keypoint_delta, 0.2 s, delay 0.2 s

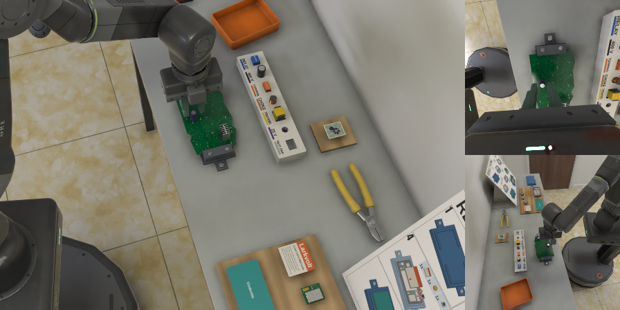R -52 1030 697, 0 100 0, 95 0 31, 21. Camera 1091, 2 87 50, 100 -3 0

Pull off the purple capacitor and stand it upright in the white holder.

R500516500500501500500501500
